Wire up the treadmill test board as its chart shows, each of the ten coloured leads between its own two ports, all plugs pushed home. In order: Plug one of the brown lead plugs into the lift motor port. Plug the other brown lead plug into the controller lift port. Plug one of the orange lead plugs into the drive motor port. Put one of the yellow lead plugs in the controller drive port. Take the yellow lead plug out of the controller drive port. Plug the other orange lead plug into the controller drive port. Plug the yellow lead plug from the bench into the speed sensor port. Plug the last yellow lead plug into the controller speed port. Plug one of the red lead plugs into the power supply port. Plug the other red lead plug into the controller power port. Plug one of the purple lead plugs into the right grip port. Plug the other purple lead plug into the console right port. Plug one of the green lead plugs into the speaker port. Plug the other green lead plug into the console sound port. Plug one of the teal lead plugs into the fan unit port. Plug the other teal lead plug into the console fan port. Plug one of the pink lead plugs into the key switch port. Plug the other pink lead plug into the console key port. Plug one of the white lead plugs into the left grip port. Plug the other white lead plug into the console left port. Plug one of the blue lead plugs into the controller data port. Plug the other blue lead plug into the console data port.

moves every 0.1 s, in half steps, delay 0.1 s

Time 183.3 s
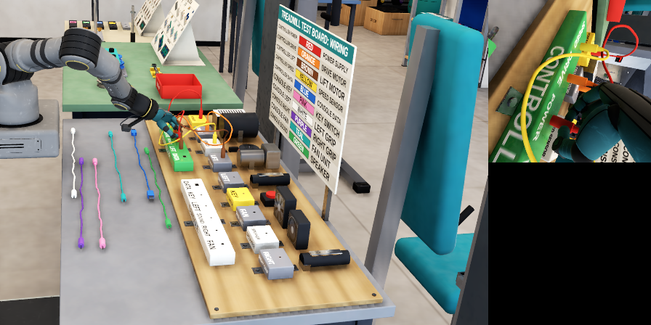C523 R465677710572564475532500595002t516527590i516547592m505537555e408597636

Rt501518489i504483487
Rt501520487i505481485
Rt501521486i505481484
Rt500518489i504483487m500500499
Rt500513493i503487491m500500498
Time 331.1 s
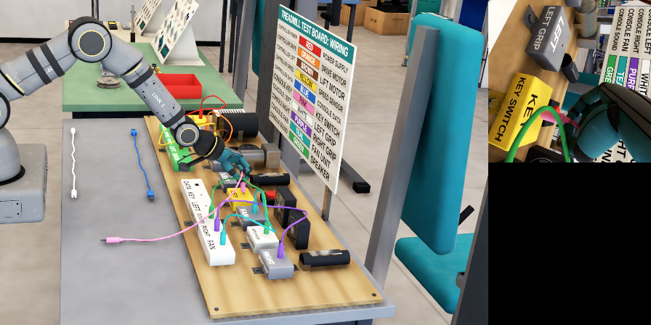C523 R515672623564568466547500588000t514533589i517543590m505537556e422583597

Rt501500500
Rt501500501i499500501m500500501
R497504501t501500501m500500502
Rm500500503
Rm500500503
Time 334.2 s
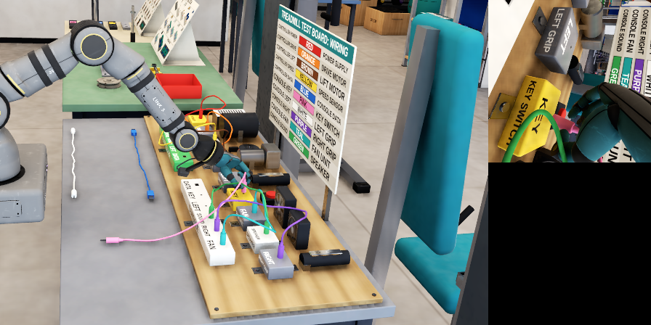C523 R515676623564568466547500588011t514523591i515556592m505537562e423585598

hold
Rt500500499i501495500
Rt500498499i501495500
Ri501495500
Rt500499500i500495500
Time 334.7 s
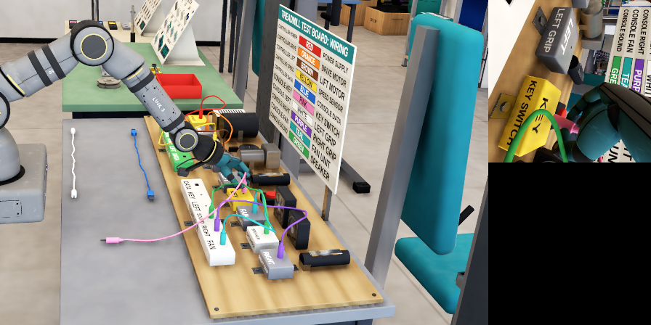C523 R515676623564568466547500588006t514524591i515549592m505537562e423585598

Rt500503499i500497498
Rt501513495i502490493m500500498
Rt502520490i504483487m500500497
Rt503522487i505481485
Ri505480485m500500497
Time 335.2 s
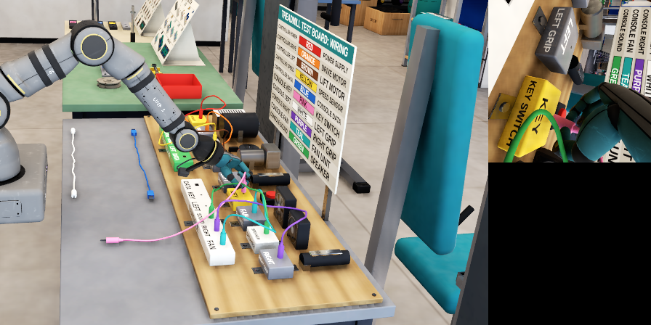C523 R515676623564568466547500588003t515526590i516547591m505537561e423585598

Rt503521487
Rt503521488i505479484m500500497
Rt503521487i505478483
hold
Rt503522487m500500498
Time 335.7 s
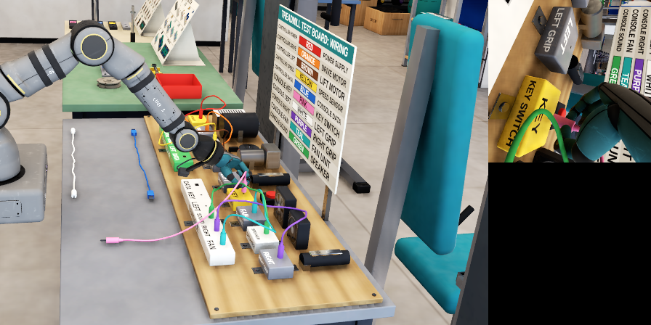C523 R515676623564568466547500588001t515528590i515547593m506538557e423585598

hold
hold
Ri506477481m500500498
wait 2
R498504499500498500500
R497510501500496500500
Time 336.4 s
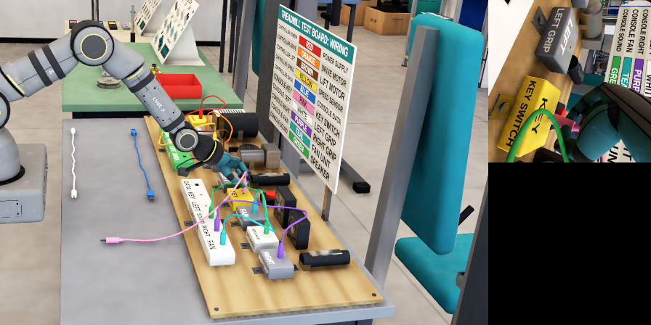C523 R515676623564568466547500588001t515529590i515548593m506538554e423585598

R497514498500486500500
R497518498499476502500
R498518496499478502500e520510446
R498518496499488502500
R498518496499506502500
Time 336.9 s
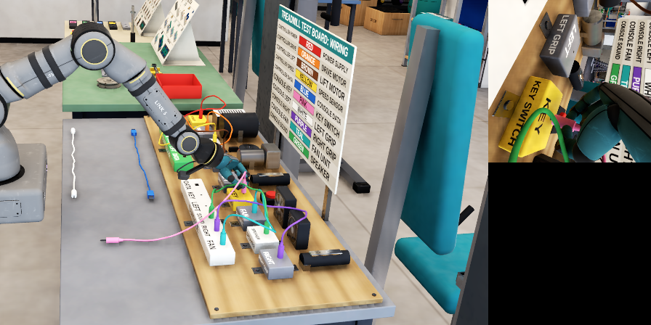C523 R515677623567568471540500592001t514529590i515548593m506538554e425585592

R499518497499522502500
R499516497499532502500
R499510497499534502500
R499508497499524502500
R499506494499510502500
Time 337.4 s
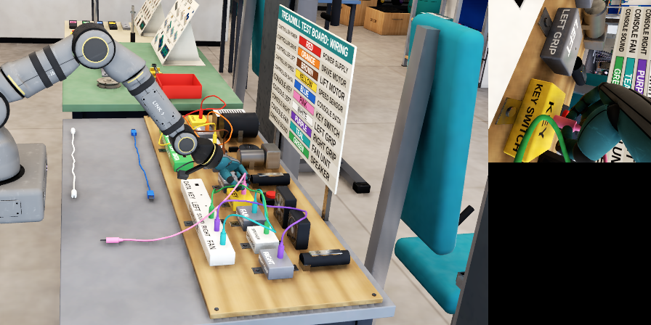C523 R515678623564568465548499588001t513529590i515548593m506538553e423586599

R499506494499494502500
R499504494499484502500
hold
R499504494500490500500
hold
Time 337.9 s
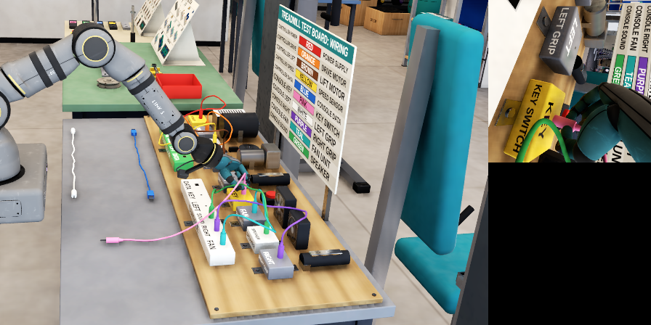C523 R515678623564568465549500587001t513529590i515548593m506538553e423586599

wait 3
R498502496t504519489i505479484
R498500496t503510496i503490492m500499503
Rt501498500i500504498m500498506
R498498496t501493501i499509498m500500505
R496494500t501492502i499509499m500501504
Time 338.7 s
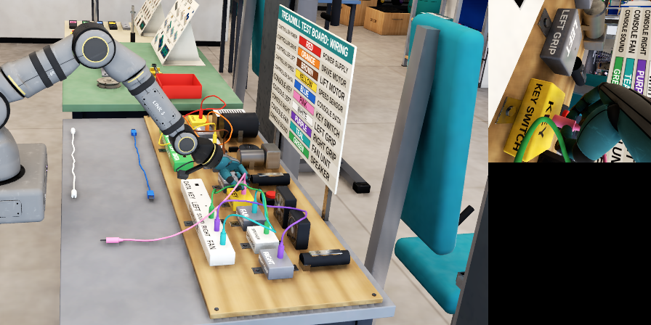C523 R514678623564568466547500588001t514529590i515549592m506536556e424586597

R491486504t500494501i499507500m499501504
R479474511t500498500i500502500
R467462519i500499500m500500503
R457448523
R454436525
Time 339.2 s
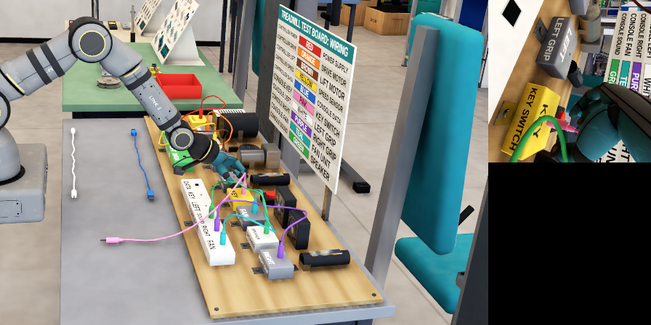C523 R511674624564568466547500588013t514522591i514558591m505537562e421582598

R458414518
R461396509
R457388497
R447392486
R445414482
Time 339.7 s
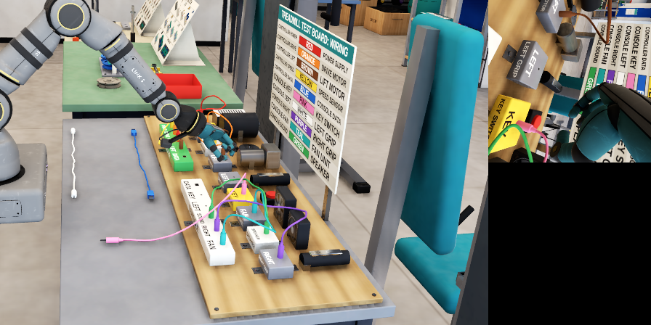C523 R503659628565568466547499588012t514522591i514557591m505537563e408569599

R451440484
R467468489
hold
hold
R501500498
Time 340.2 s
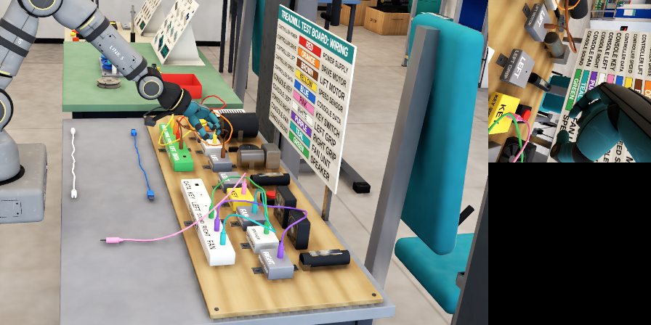C523 R493645625565568466547499588012t514522591i514557591m505537563e397560595

hold
hold
R493498489497498508500t500501500i500499500
R483498478494496517500t500504499i500496499m500500498
R467498458489492533500t500501500i500499500m500499500
R452498437485488547500
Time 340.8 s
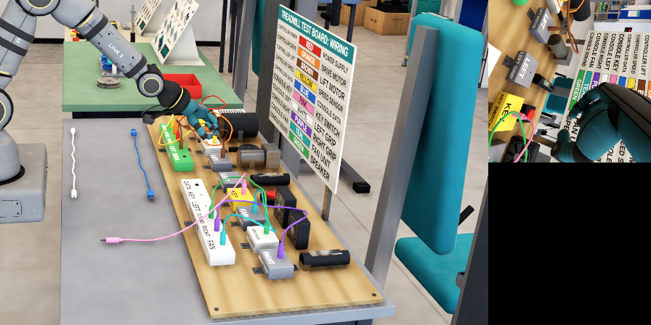C523 R491644623561571465546504589009t514524590i515555591m505537562e396559593

R438496418482488562500m500500501
R428496405481488571500
R420498398484490578500
R414502392488490580500
R410510387495490579500
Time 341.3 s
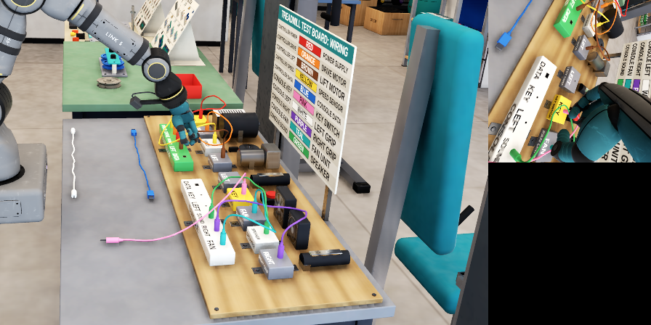C523 R477645605528587459530533590010t514523591i514556591m505537563e393556583

R410520384503490578500e528512478
R415534390517490574500
R425550401526488571500
R441570418535488572500
R456586435540488572500
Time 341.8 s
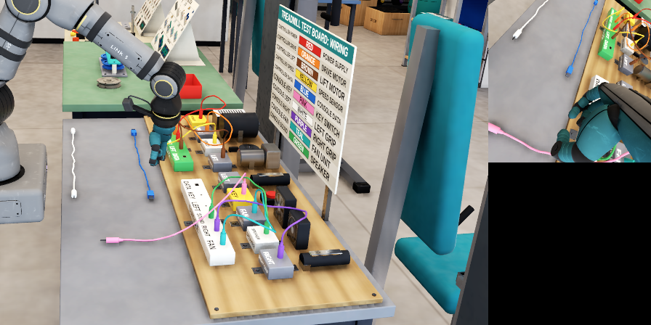C523 R458651583483592466503535594010t514523591i514556591m505537563e399559577

R472596451540490572500
R480600464537490568500
R485600472531490560500
R484594476522492547500
R487576480513494532500
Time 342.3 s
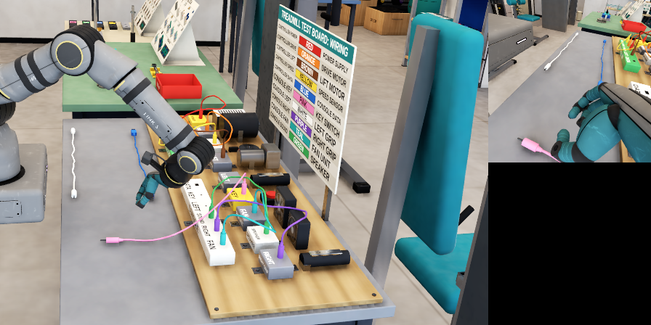C523 R451671574442580486484506599010t514523591i514556591m505537563e423582567

R488556485507496519500
R491534492
hold
R498504499
hold
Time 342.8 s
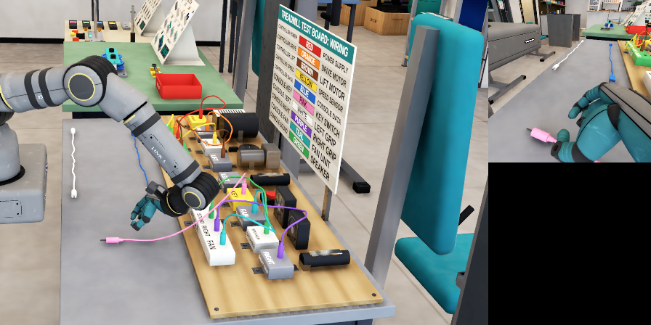C523 R449680572433573488482500598010t514523591i514556591m505537563e430596563

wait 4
R501498503
hold
hold
R500500500
hold
hold
R490508496
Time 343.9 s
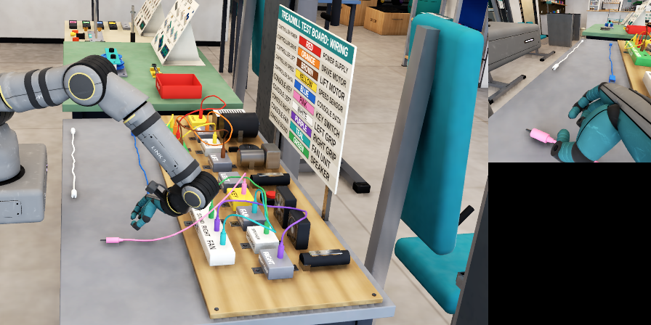C523 R449680572433574488482500598010t514523591i514556591m505537563e430596564

R479516496501502503500
R462532493500504504500
R451542491498506506500
R450548490498506506500
R456546491
